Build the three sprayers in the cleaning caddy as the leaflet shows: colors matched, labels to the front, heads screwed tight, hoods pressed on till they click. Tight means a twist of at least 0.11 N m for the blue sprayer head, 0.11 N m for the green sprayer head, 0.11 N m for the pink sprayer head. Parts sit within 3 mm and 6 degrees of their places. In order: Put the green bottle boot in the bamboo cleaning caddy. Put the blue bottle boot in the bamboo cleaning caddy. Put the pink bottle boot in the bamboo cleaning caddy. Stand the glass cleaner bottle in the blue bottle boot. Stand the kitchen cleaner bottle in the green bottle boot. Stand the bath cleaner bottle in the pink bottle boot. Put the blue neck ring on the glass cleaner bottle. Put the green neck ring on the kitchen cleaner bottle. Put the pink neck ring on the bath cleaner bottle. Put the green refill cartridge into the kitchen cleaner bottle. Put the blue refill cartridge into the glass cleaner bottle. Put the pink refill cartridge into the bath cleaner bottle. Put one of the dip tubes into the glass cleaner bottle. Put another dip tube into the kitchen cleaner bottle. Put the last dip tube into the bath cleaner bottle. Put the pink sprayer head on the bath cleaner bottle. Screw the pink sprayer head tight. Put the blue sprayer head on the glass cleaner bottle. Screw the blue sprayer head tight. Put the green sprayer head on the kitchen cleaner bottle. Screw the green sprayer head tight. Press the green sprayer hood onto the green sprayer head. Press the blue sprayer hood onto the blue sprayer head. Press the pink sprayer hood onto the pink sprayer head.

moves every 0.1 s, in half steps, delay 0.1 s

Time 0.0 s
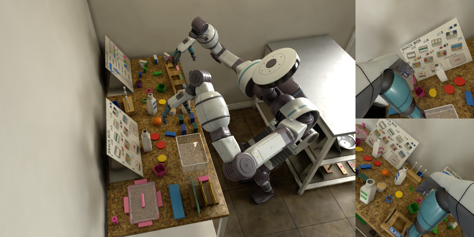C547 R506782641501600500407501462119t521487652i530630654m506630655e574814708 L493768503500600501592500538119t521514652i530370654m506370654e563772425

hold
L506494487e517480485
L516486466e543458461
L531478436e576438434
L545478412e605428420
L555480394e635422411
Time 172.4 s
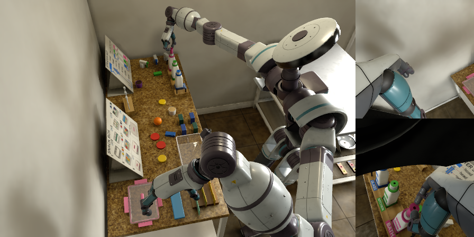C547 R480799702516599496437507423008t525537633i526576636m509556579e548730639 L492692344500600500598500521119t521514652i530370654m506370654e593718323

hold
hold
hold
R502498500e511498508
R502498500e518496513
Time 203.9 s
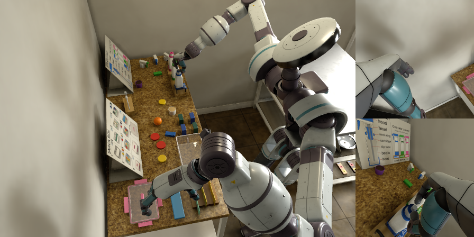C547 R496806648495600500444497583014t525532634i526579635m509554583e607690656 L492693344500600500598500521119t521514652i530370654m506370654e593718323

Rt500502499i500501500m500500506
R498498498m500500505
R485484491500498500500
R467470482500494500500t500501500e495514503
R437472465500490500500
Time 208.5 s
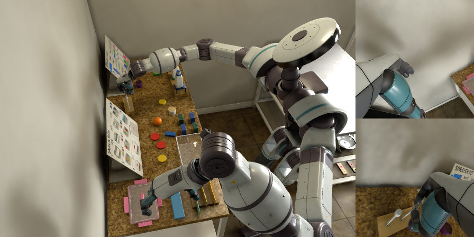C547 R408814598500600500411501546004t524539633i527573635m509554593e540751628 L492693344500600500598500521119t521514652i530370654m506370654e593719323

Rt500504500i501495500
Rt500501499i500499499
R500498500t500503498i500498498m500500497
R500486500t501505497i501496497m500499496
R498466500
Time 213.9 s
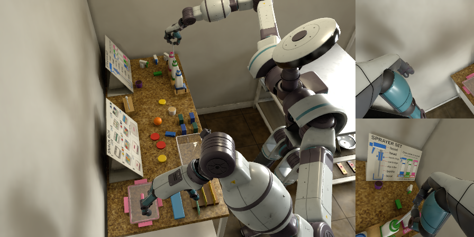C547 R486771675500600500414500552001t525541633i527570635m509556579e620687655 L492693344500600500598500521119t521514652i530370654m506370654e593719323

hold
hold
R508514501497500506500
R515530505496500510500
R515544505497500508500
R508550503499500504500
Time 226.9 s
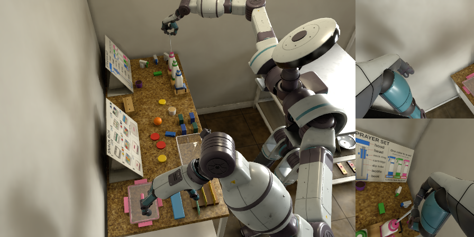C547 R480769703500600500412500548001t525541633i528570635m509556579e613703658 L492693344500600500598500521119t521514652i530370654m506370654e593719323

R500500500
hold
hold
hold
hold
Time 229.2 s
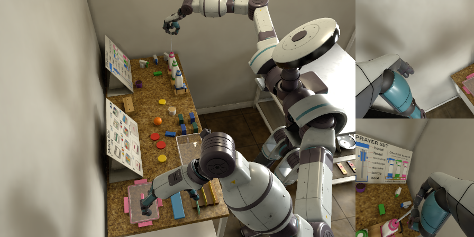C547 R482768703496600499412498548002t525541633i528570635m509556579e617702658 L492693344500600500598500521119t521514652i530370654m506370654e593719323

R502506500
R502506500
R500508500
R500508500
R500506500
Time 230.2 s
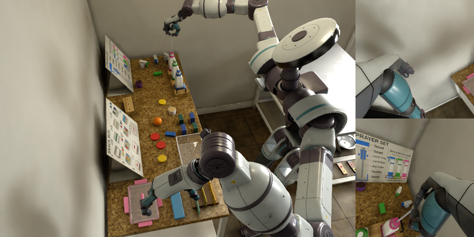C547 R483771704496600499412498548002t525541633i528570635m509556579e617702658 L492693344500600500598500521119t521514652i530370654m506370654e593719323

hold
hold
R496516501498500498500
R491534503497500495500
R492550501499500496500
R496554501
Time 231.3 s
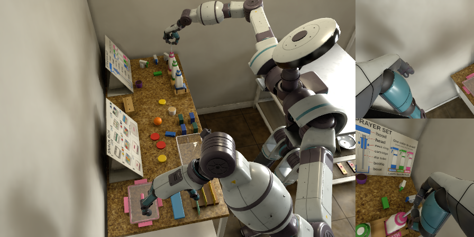C547 R482790704499600497412500548002t525541633i528570635m509556579e611704658 L492693344500600500598500521119t521514652i530370654m506370654e593719323

R500554500
R500552500
R500548500
R500540500
R502528500
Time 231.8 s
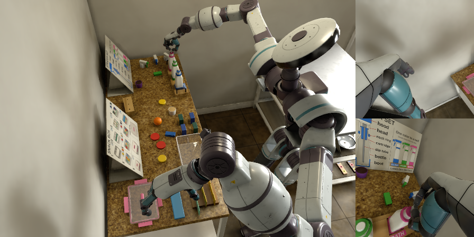C547 R481803704499600497412501548002t525541633i528570635m509556579e607706658 L492693344500600500598500521119t521514652i530370654m506370654e593719323

R500514500
hold
hold
hold
Rt501503499i500497499
Rt501500500i500499500
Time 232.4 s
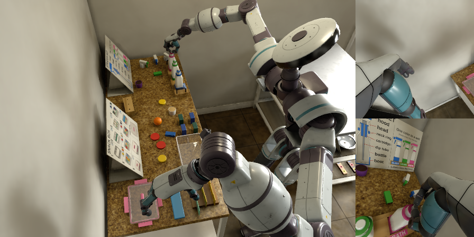C547 R481806704499600497412500548002t525541633i528570635m509556579e605707658 L492693344500600500598500521119t521514652i530370654m506370654e593719323

Rt500499500i500501500
hold
Rt500499499i500501499
Rt500499500i500501500
Rt500495500i500506500m500500501
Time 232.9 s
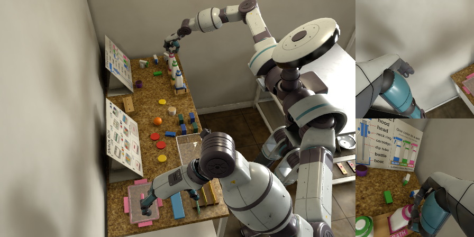C547 R481806704499600497412500548004t525539633i528572635m509556579e605707658 L492693344500600500598500521119t521514652i530370654m506370654e593719323

Rt500492501i499511500m500499506
Rt499494500i498509500m500500507
Rt499498500m500500507
Rt499502500m500500507
Rt500502500m500499506
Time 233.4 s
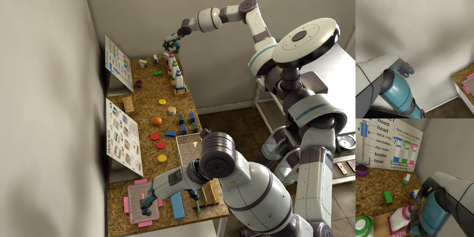C547 R481806704499600497412500548016t524533634i526582636m509556587e606707658 L492693344500600500598500521119t521514652i530370654m506370654e593719323

R500492500m500499505
R500476500
R500458500e516498501
R500450500
R500450500
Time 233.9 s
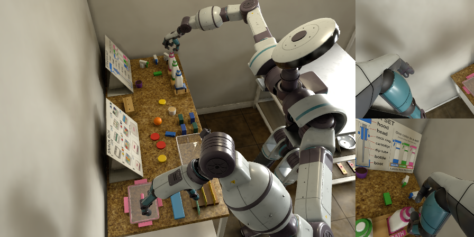C547 R481800704499600498412500548014t524534634i526582636m509555593e607706658 L492693344500600500598500521119t521514652i530370654m506370654e593719323

R500456500
R500470500
R500486500
hold
hold
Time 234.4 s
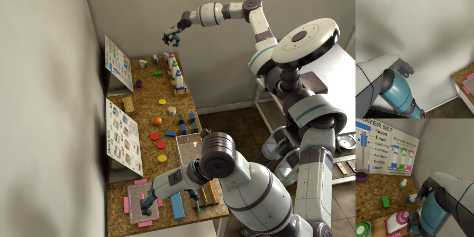C547 R481792704499600498412500548014t524534634i526582636m509555593e610705658 L492693344500600500598500521119t521514652i530370654m506370654e593719323

hold
Rt500500501i500501502m500500501
Rt500492510i500511512m499501514
Rt501479518i502529519m498513538
Rt501461518i503540515m499548556
Rt498464509i506534505m501571545
Rt497475500i507517499m502553522
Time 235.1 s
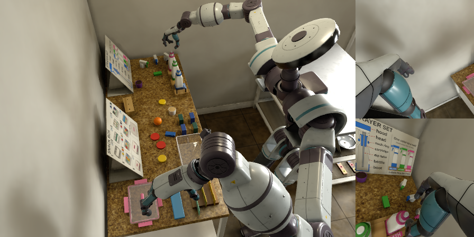C547 R481792704499600497412500548057t525513652i527612655m507568633e610705658 L492693344500600500598500521119t521514652i530370654m506370654e593719323

Rt497488497i505506498m502529502
Rm501513499
Ri501501500
L500498500
R500496500 L502496500
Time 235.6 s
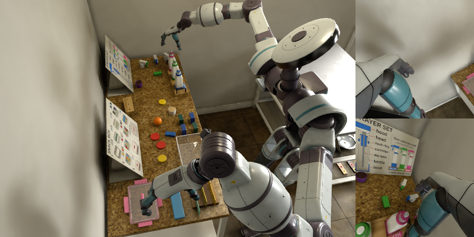C547 R481792704499600497412500548119t522486652i533630653m509629654e610705658 L492693344500600500598500521119t521514652i530370654m506370654e593719323

Re502506498 L502494500e492506499
Re503512496 Le482514499
Re501518494 Le470524499
Re503518492 Le468524499
R500500500e501520492 L500500500e467524501
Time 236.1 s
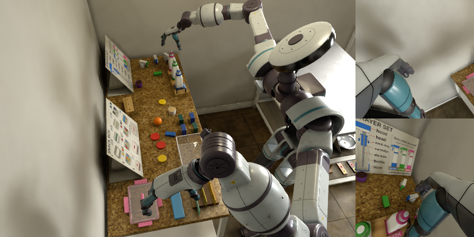C547 R482792704499600498412500548119t522486652i534630654m509630654e610707658 L492692344500600500598500521119t521514652i530370654m506370654e590721323

R500498500e503518492 L500498500e471522501
R500498500e501514496 L502498500e477516502
R502502500e500510498 L500502500e486510502
L500498500
R500502500
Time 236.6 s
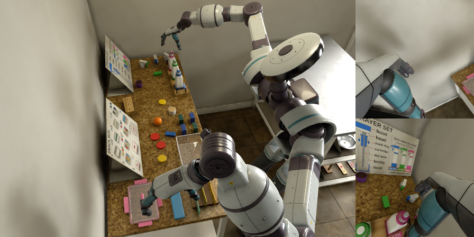C547 R481792704499600498412500548119t522486652i534630654m509630654e611711656 L492692344500600501598500521119t521514652i530370654m506370654e583726323

hold
hold
hold
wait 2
R498502498 B500499500
R499502496 B499498500
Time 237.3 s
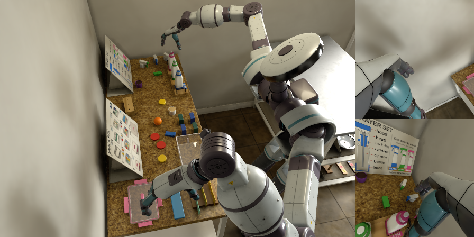C547 R481792704499600497412500548119t522486652i534630654m509630654e611711656 L492692344500600500598500521119t521514652i530370654m506370654e583726323

R497500493 B498497500
R499500494 B498497500
R497500491 B497496500
R496500489 B497495500
R494500485 B496494500
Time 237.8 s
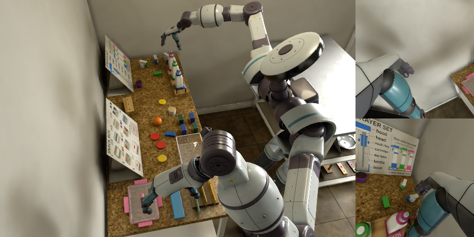C547 R481792704499600498412500548119t522486652i534630654m509630654e612711657 L493692346500600500598500521119t521514652i530370654m506370654e583726325

R494502485 B496493500
R495502483 B495492500
R495502483 B495491500
R493500481 B494490500
R492500478 B494490500
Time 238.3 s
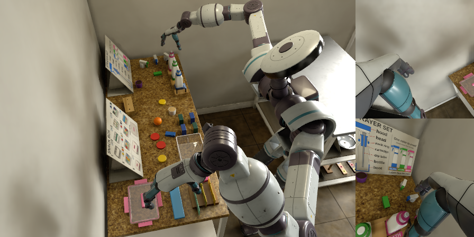C547 R481792704499600498412500548119t522486652i534630654m509630654e613710661 L494693350500600500598500521119t521514652i530370654m506370654e585726329

R492500476 B493489500
R492500474 B493489500
R491500472 B493488500
R491500472 B493488500
R489502472 B492487500
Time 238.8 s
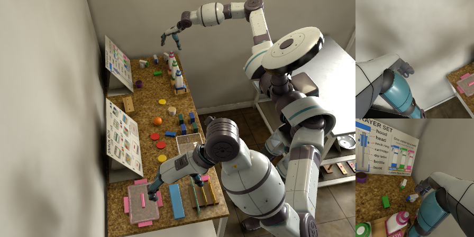C547 R481792704499600498413500548119t522486652i534630654m509630654e614709668 L496692356500600500598500521119t521514652i530370654m506370654e587726335

R489502472 B491486500
R489500470 B491486500
R491500468 B491486500
R489500468 B491485500
R490500466 B491485500
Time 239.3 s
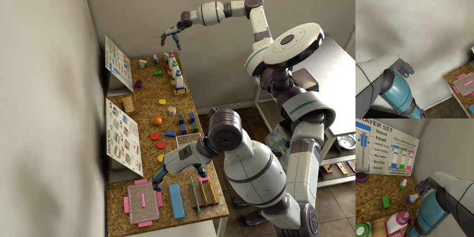C547 R481792704499600498412500548119t522486652i534630654m509630654e616709675 L499692364500600500598500521119t521514652i530370654m506370654e590726343

R487500467 B491485500
R487500467 B491485500
R488500465 B491484500
R490500466 B491484500
R490502466 B490484500
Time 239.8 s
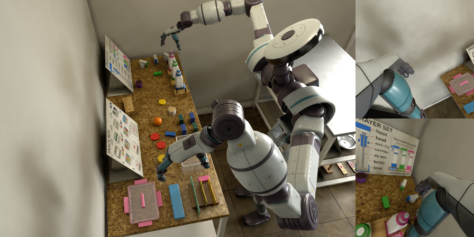C547 R481792704499600498413500548119t522486652i534630654m509630654e617709684 L502693373500600500598500521119t521514652i530370654m506370654e593726352

R488502465 B490485500
R488500465e489514502 B491485500
R488498465 B491485500
R487498467 B491485500
R489500468 B491485500
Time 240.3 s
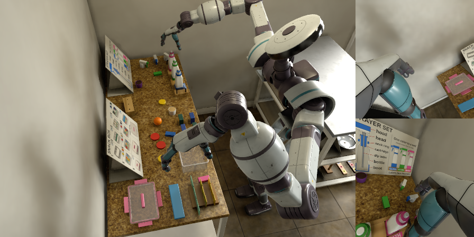C547 R481792704499600498413500548119t522486652i534630654m509630654e618711693 L505692381500600500598500521119t521514652i530370654m506370654e596726361

R491500468 B491486500
R491502470 B491486500
R489500470 B492486500
R489500470 B492487500
R490502474 B492488500
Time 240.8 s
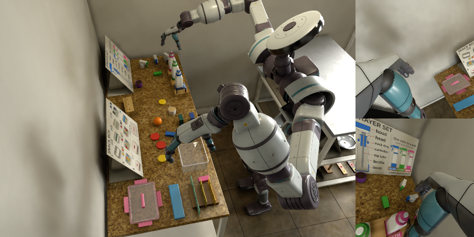C547 R481792704499600498413500548119t522486652i534630654m509630654e618712702 L508692390500600500598500521119t521514652i530370654m506370654e599726369

R490500474 B493488500
R492498474 B493488500
R492500476 B494489500
R493502479 B494490500
R493500479 B494491500
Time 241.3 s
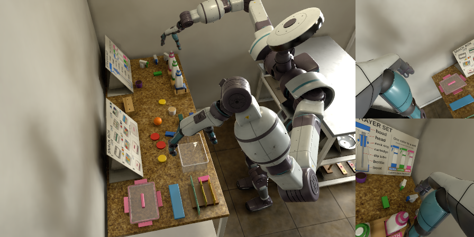C547 R481792704499600498413500549119t522486652i534630654m509630654e618713709 L510693396500600500598500521119t521514652i530370654m506370654e601726376

R493500481 B495492500
R495498483 B495492500
R494500485 B496493500
R494502485 B496494500
R496500489 B497495500
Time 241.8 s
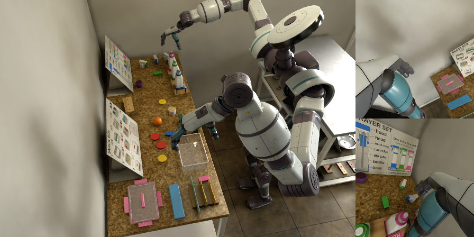C547 R481792704499600498413500549119t522486652i534630654m509630654e618715713 L512693401500600500598500521119t521514652i530370654m506370654e603726380

R496498489 B497495500
R497500491 B498496500
R497502493
B499499500
R498500498
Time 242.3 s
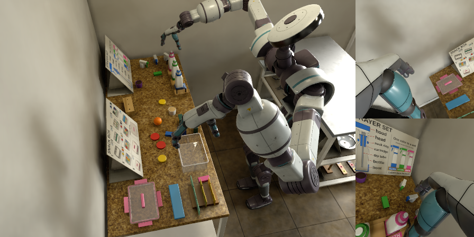C547 R481792704499600498413500548119t522486652i534630654m509630654e617715716 L513692404500600500598500521119t521514652i530370654m506370654e604726383

R500498498
hold
hold
hold
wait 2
Re498486498
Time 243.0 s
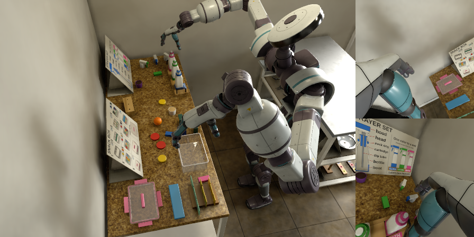C547 R481792704499600498413500548119t522486652i534630654m509630654e617715716 L513693404500600500598500521119t521514652i530370654m506370654e604726383

Re495474495
Re495472495
R498498500e495472495
Re495472495
Re493468493
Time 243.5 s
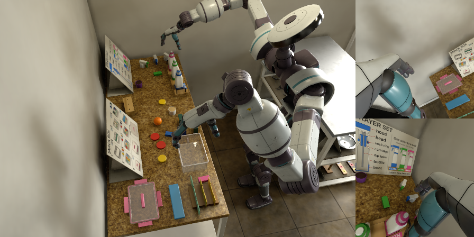C547 R481792704499600498413500548119t522486652i534630654m509630654e616710715 L513692404500600500598500521119t521514652i530370654m506370654e604726383

R500498500e493468493
Re493468493
Re493464491
Re490466490
Re490464488
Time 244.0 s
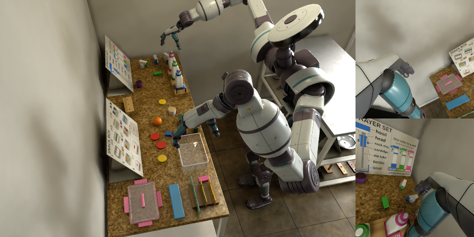C547 R481792704499600497413500549119t522486652i534630654m509630654e614702713 L513692404500600500598500521119t521514652i530370654m506370654e604726383

Re490462488
Re486460485
Re485456483
R500500500e483456481
R500498498e483456481
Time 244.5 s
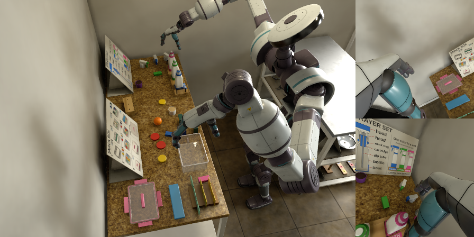C547 R481792704499600497413500549119t522486652i534630654m509630654e611692710 L513693404500600500598500521119t521514652i530370654m506370654e604726383

Re481454479
Re480454476
Re476454474
Re474454471
R498498500e473452469
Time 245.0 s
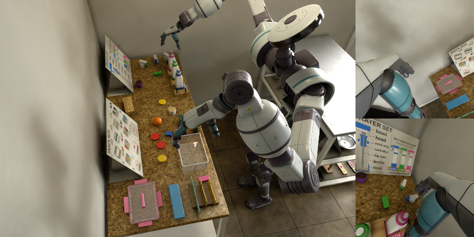C547 R482792704499600497413500549119t522486652i534630654m509630654e606680704 L513693404500600500598500521119t521514652i530370654m506370654e604726383

Re471454469
Re471454467
Re470456464
R500500500e468458462
Re477470470
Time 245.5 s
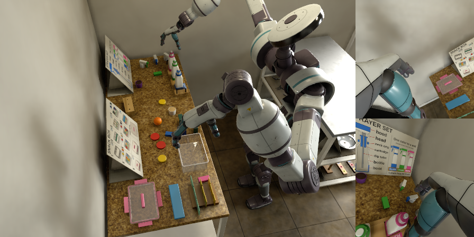C547 R481792704499600497413500549119t522486652i534630654m509630654e598668696 L513693404500600500598500521119t521514652i530370654m506370654e604726383

hold
hold
hold
hold
hold
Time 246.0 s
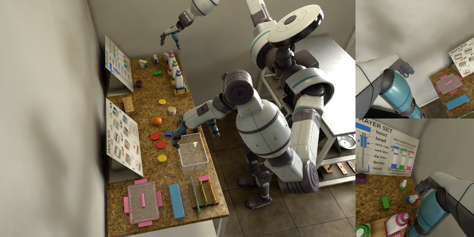C547 R481792704499600497413500549119t522486652i534630654m509630654e595665692 L513692404500600500598500521119t521514652i530370654m506370654e604726383

hold
hold
hold
hold
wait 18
R496496511500516500500t500508502i500495501m500496501
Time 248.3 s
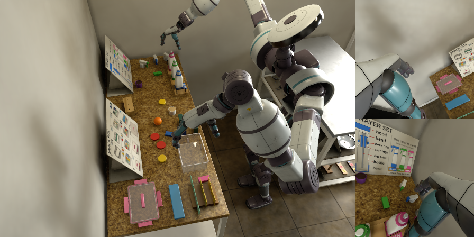C547 R481792704499600497413500549119t522486652i534630654m509630654e595665692 L513693404500600500598500521119t521514652i530370654m506370654e604727383

R492494523500534500500t500512502i500491501m500493501
R488498534502550500500t500514501i500489500m500490500e476510498
R487506540502560498500t500512500i500490500m500489500e461512493
R486512546502568498500t500509500i500490500m500489500e449518491
R484514548500570498500t500509500i500490500m500489500e441524490
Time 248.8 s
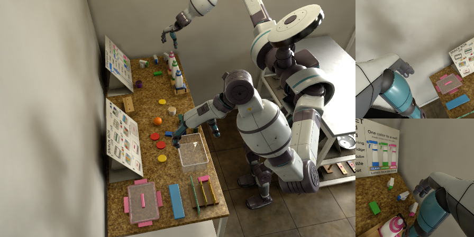C547 R479792711498600498433500574097t522501654i534617655m509620655e591667692 L513692404500600500598500521119t521514652i530370654m506370654e604726383

R484516548502572498500t500510500i500489500m500489500e434526485
R484516548502572498500t500511500i500489500m500489500e428530482
R486518548502572498500t500510500i500489500m500489500e424536481
R483520550500570498500t500509500i500489500m500489500e422542479
R483526550500570498500t500508500i500494500m500489500
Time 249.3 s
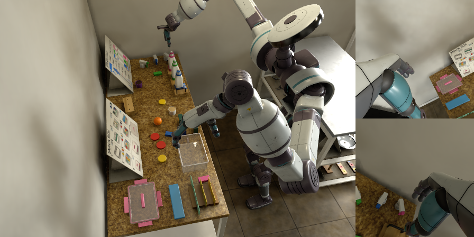C547 R476795723499600499490501600065t522516654i534600655m509603655e575674689 L513692404500600500598500521119t521514652i530370654m506370654e604726383

R484532548501570496500t500507500i500495500m500495500
R484536544502564498500t500502500i500496500m500495500e426572483
R487542540502558498500t500503500
R492550537500552498500t500502499m500497499
R491560531500544500500t500502500m500499500
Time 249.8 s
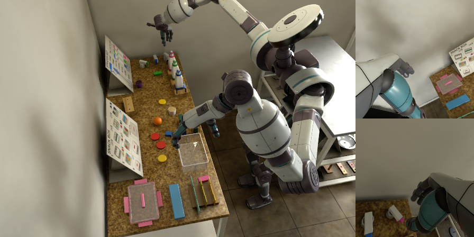C547 R473804736500600499548501588047t522524654i534591655m509591655e556691685 L513693404500600500598500521119t521514652i530370654m506370654e604726383

R491570527500538500500e436580469
R492572521502530500500e443576468 Le500502500
R494568513502520500500
R497558506500510500500
R499546504
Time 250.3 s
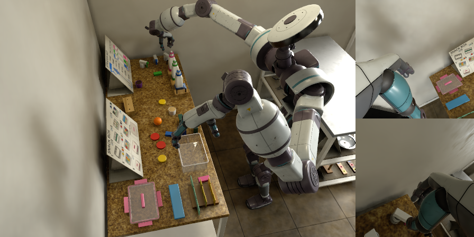C547 R471821742501600499574500568044t522526654i534590655m509591655e541711678 L513693404500600500598500521119t521514652i530370654m506370654e604726383

R500524502
R502508500
hold
hold
R500518500502502500500
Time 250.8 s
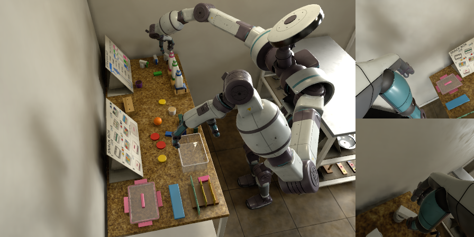C547 R471827743501600499574500567044t522526654i534590655m509591655e539716677 L513692404500600500598500521119t521514652i530370654m506370654e604726383

R500534500
R500544500
R498538500
R500530500
R500522500
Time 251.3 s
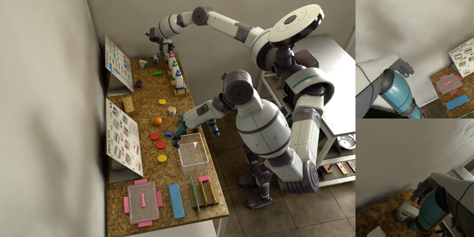C547 R471835743501600500575500566044t522526654i534590655m509591655e537722676 L513693404500600500598500521119t521514652i530370654m506370654e604727383

hold
R500504500
R500500500
hold
Rt500502500i500498500m500498500
Rt500505500i500494500m500494500
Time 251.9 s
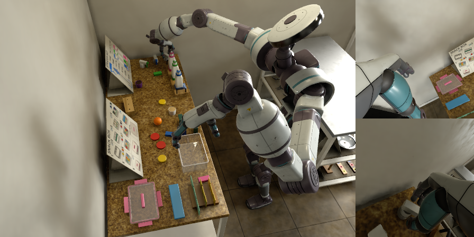C547 R471837743500600500575500566044t522526654i534590655m509590655e537724676 L513693404500600500598500521119t521514652i530370654m506370654e604727383

Rt499505500
Rt499505500i500494500m500494500
Rt500505500i500494500m500494500
Rt500505500i500494500m500494500
Rt500505500i500494500m500494500
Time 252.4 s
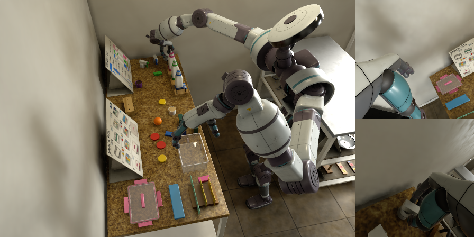C547 R471837743500600500575500566028t521533654i534581655m509581655e537724676 L513693404500600500598500521119t521514652i530370654m506370654e604727383

Rt500505500i500494500m500494500
Rt500505500i500494500m500494500
Rt500502499i500499499m500499499
Rt501515496i499494498m499494497
Rt503529490i498488495m499488494
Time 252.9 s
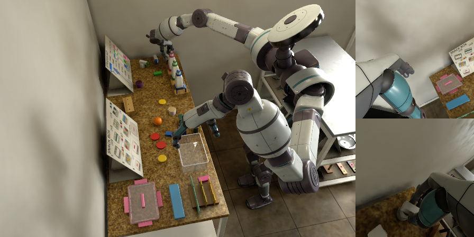C547 R472837743500600500575500566019t521536654i534576655m509576655e537724676 L513693404500600500598500521119t521514652i530370654m506370654e604726383

Rt504537485i497482493m499483492
R500498500
R500492500i497481493m498482491
R502476498500498500500
R503456494500496500500
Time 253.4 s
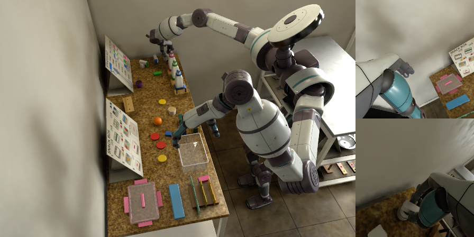C547 R471837743500600500575500566015t521540653i534576654m509576654e537724676 L513693404500600500598500521119t521514652i530370654m506370654e604727383

R507436485500488500500e532434528
R510426475500480498500e550424539
R514422468500476500500e560422543 Le500502500
R517430462500474500500
R515434460500470500500
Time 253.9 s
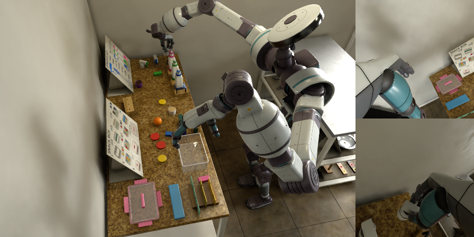C547 R473820737500600500564500577015t521540653i534576655m508576654e547707683 L513693404500600501598500521119t521514652i530370654m506370654e604727383

R515434458500468498500
R516434456498466498500
R520432453498464498500e553428511
R523432451500462498500e556424505
R524428445500458500500e564426507
